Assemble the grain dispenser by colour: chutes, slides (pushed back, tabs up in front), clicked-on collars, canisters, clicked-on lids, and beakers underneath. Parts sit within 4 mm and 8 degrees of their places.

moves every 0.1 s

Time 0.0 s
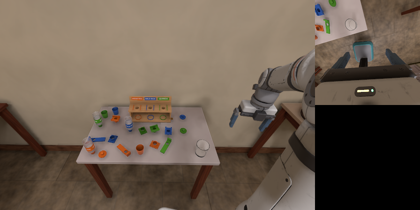C540 R593621353500600501598500482110e554523278

hold
B501500504
B505500514
B511500530
B516501549
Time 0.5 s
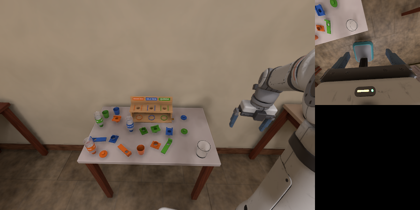C540 R593621353500600501598500482110e554524278

R499501502 B520501568
R498500501 B524502583
B527503594
B529504603
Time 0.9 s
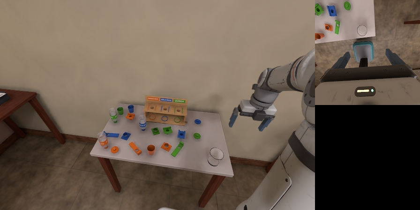C540 R593621353500600501598500482110e554524278

B529505605
B528506602
B527509593
B524510580
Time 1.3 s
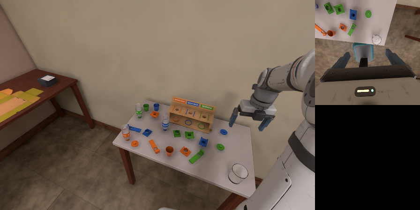C540 R593621353500600501598500482110e554524278

B519511562
B514514539
R500500499 B509516519
B505516506
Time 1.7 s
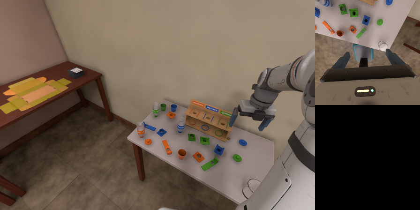C540 R593621353500600500598500482110e554523277

R502499498 B509517499
B519517493
B532516480
R501502503 B541514465
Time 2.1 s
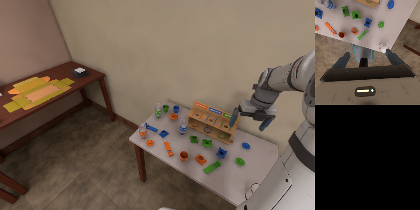C540 R593621353501600501598500481110e555523278

B546513456
B546511448
R500500499 B544510445
B537509445
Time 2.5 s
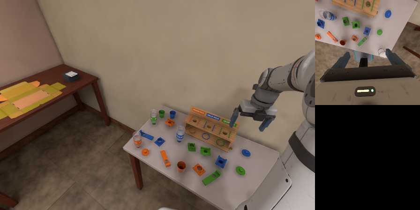C540 R593621352500600501598500482110e554523278

R501500499 B528508449
hold
R500499499
hold
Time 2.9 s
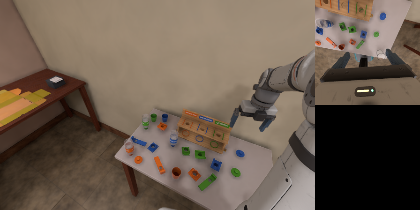C540 R593622352500600501598500481110e554524278

hold
hold
hold
hold
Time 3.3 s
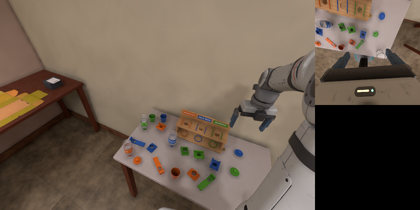C540 R593621352500600501598500482110e554524278

R499499499
hold
hold
hold
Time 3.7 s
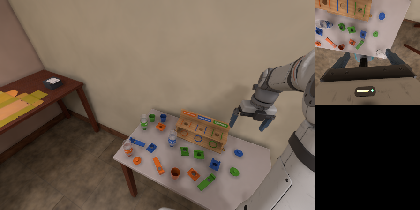C540 R593621353500600501598500482110e554523278

R496496503500499500500 B500500500
R491494508500496500462
R479498518500492500500
R469506527500488500500
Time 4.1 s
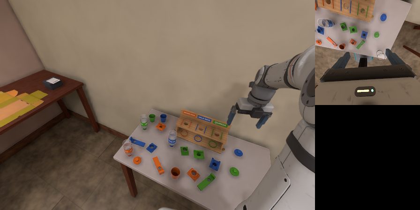C540 R589620356500600501599500487106e553524279

R462513534500485500500
R460517535500484500500
R459520534500484500500
R459523534500484501500
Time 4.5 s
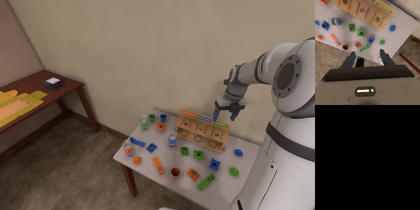C540 R573626369501600500600499508072e551527289

R460524535500484501500
R461525534501485501500
R461525534501485500500
R461526533500485500500
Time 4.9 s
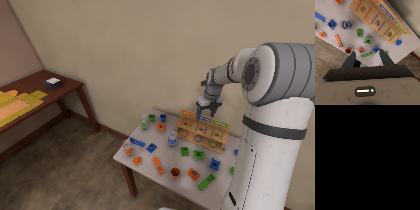C540 R559635381500600500596500527072e548532303

R461527533500485500500
R462529533501485501500
R463529532501485501500
R463530532500485500500
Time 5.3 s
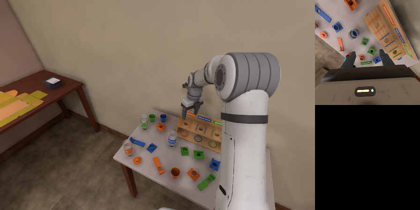C540 R543646395500600500588500547072e542542317

R463531532500486500500
R463532531500486500500
R465532530501486501500
R465533530501486501500
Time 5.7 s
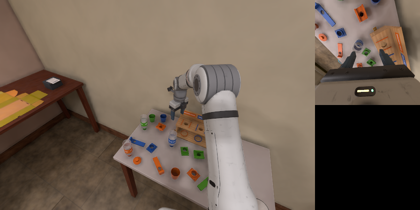C540 R526661409500600500575500566072e535554330

R466536530501487501500
R467538529500487500500
R469540527500488500500
R471541525501489500500
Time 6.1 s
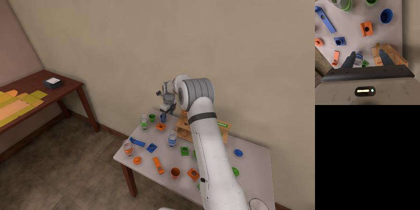C540 R513676421500600499562500578072e527572342

R475542521501490500500
R480541517501492500500
R487534511500495501500
R494525506
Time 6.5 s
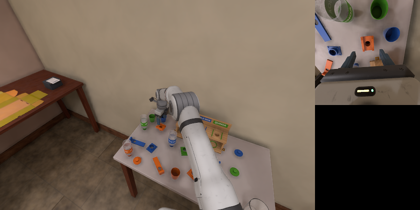C540 R504692428500600500553500585072e522590348

R498514502501499500500
R499508500
hold
hold
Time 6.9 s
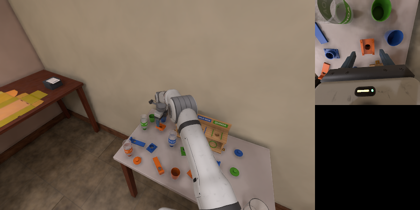C540 R503696429500600500552500586072e521593349

hold
hold
hold
R500506501
R500512501
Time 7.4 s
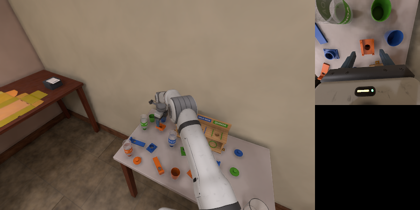C540 R503698429500600500552500585072e521593350

R500521501
R500524500
R500521499
R500514500
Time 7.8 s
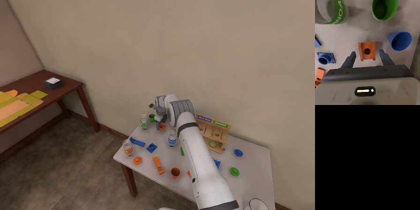C540 R503706429500600500552500585072e521600351

R500506500
hold
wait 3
R500500500500500500460
R500500500500500500460
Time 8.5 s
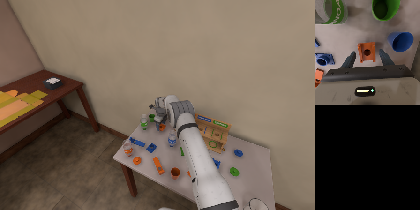C540 R503707429500600500552500585072e521601351

R500500500500500500460
R500500500500500500460
R500500499500500500460
R500499499500500500460
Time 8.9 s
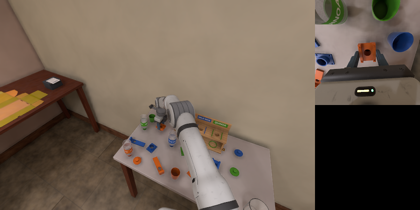C540 R503707429500600500552500585050e521601351

R500499500500500500490
R500500500500500500490
R500499500500500500490
R500493500
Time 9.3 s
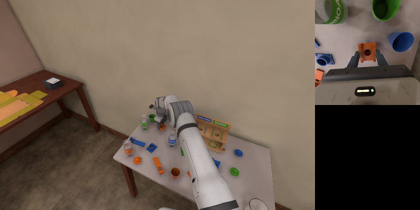C540 R503707429500600500552500585049e521601351

R500485500
R503473499500503500500
R507463498500507500500
R513459496500512500500
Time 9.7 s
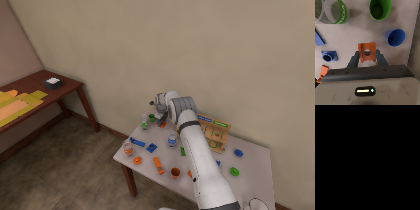C540 R505698429500600501556499583049e522593350

R517462495499517500500
R519469494499519500500
R520474494500520500500
R520479494500520500500
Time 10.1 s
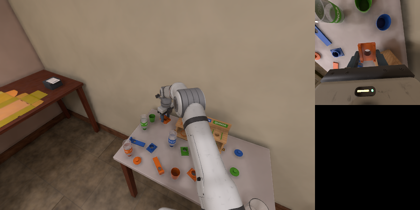C540 R512685426500600500574500567049e526581346

R520481495500520500500
R520484495499520500500
R520486494499520500500
R520487494500519500500
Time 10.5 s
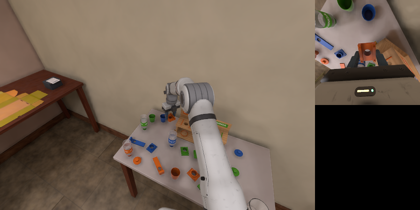C540 R520678425500600500590500543049e531575344

R520488494500519500500
R520489494500520499500
R520490494500520499500
R519492494500519500500
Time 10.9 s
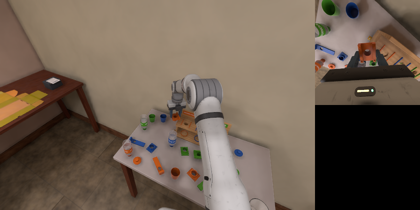C540 R528673422500600500599500517049e535570341

R520493494500519500500
R520494494500520500500
R520495494500520500500
R520497494500520500500
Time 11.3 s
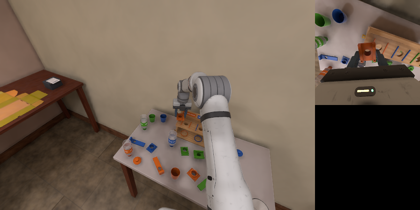C540 R536671420500600500599500489049e540566340

R520498494500519500500
R519501494500519500500
R517504495500517500500
R513507496500513500500
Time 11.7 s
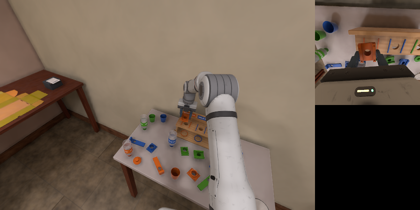C540 R544671418499600500593501463049e544565339

R509508497500509500500
R505508498500505500500
R502506499
R500503500500501500500
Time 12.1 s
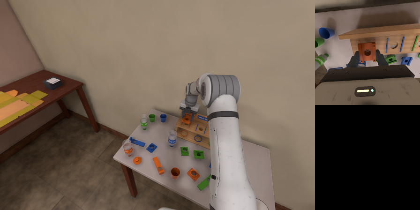C540 R547674417499600500590501455049e545566339

R500501500
hold
hold
R500504500500500499500
R500508500499500499500
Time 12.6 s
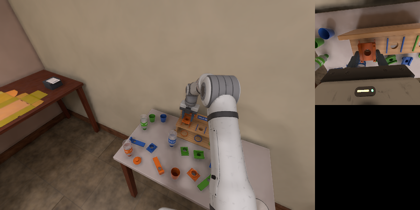C540 R547675417500600500589501455049e545566339

R499510500
R500509500
R500512500
R500516499
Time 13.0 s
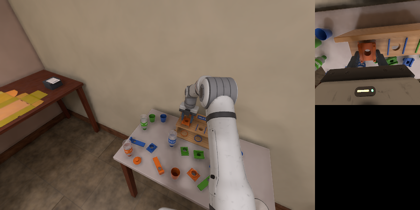C540 R547680417500600499589500455049e545569341

R500515500
R500510500
R500505500
hold
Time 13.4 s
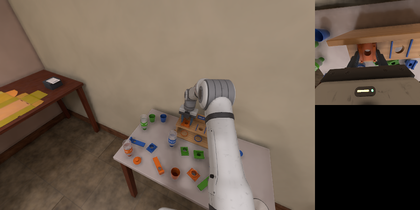C540 R547684417500600500589500455049e545571343

hold
R500501499500500500514
hold
hold
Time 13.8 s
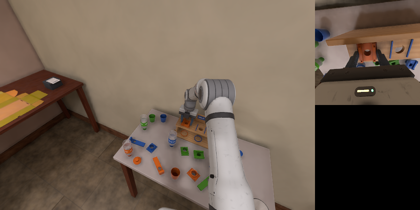C540 R547684417500600500589500455059e545571342

R500500500
hold
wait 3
R500493500
R501485499
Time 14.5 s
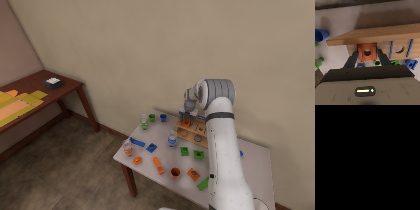C540 R547684417500600500589500455063e545571342

R504478493
R508478485500500500509
R517483471500501500500
R525490459500502500500
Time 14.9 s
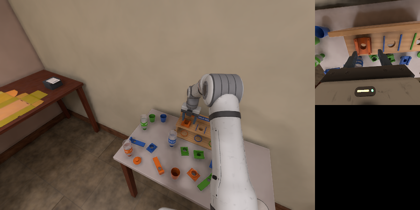C540 R550676411500600500589500455066e547562337

R529497451500502500500
R529502450500502500500
R529506450499502500500
R529509450499503500500
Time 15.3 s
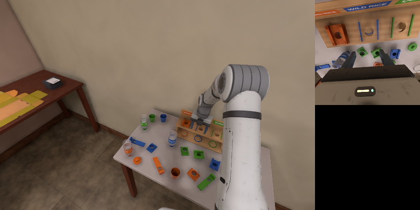C540 R561676394500600500588500452072e553552327

R529511451
R528514451500502500500
R528517453500502500500
R527521454500502500500
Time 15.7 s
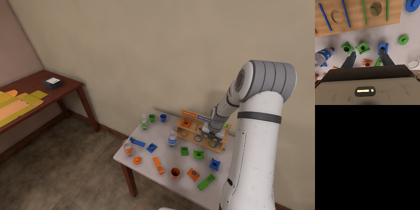C540 R574682372500600500586501449072e560547321

R525524458500502499500
R521526463
R515525475499501500500
R509521485
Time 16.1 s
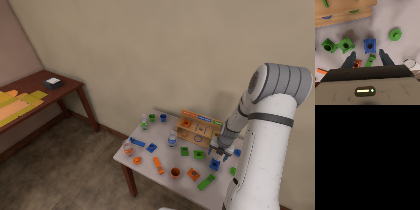C540 R583692358500600500585500447072e569550321

R504514494
R501508497
R500503500
hold
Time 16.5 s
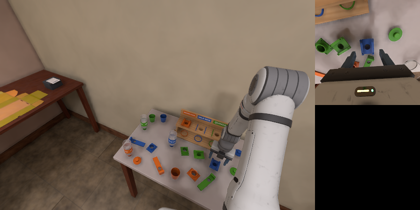C540 R584696356500600500585500447072e571552323

hold
hold
R500506500
R500513500
R500521500
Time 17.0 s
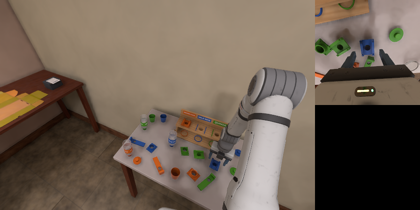C540 R584699356500600500585500447072e571554325

R500525500
R500522500
R500515500
R500506500
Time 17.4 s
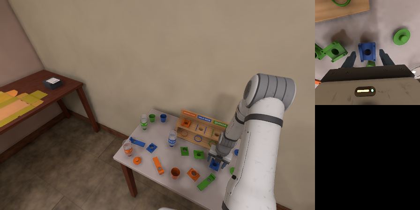C540 R584707356500600499585500447072e573561329

hold
hold
hold
R500500500500500500460
R500500500500500500460
